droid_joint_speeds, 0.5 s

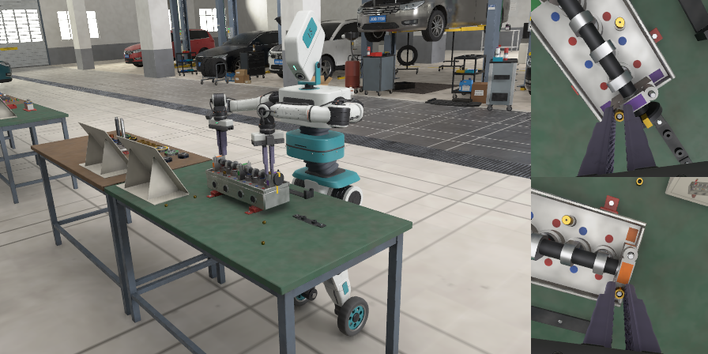R joints 76 64 -63 119 91 -105 47, 388 -290 184, 1 0 -100, 13 -99 0, 12. L joints 98 33 -91 102 98 -92 -47, 442 119 184, 0 0 -100, -90 44 0, 12. Torso joints 385. Base. Camera 1668 1563 763, -61 -73 -30, -76 65 -5

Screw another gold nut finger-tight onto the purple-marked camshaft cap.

[-0.03, 0.00, 0.03, 0.00, 0.00, -0.01, 2.18, 1.00, -0.08, -0.01, 0.10, -0.01, -0.05, -0.08, -2.17, 1.00, 0.000, 0.000, 0.000, 0.000]
